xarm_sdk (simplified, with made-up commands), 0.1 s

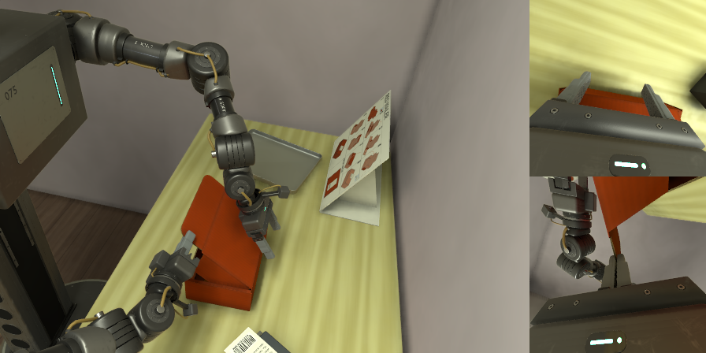R 472 -97 210, 8 100 -3, -64 3 -77, 2. L 660 25 109, 47 -2 -88, -5 -100 0, 90. Base. Camera 661 -691 917, -4 77 -64, 99 12 8
right.set_servo_cartesian([472.0, -97.3, 210.4, -91.9, 39.9, -5.7])
right.set_gripper_position(12)
left.set_servo_cartesian([660.3, 24.8, 108.9, -179.9, -28.3, -3.1])
left.set_gripper_position(699)
base.move(0.0, 0.0, 0.0)

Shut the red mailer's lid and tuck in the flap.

right.set_servo_cartesian([467.2, -97.0, 202.4, -91.9, 37.9, -5.8])
right.set_gripper_position(0)
left.set_servo_cartesian([657.1, -26.5, 101.1, -179.6, -29.7, -3.2])
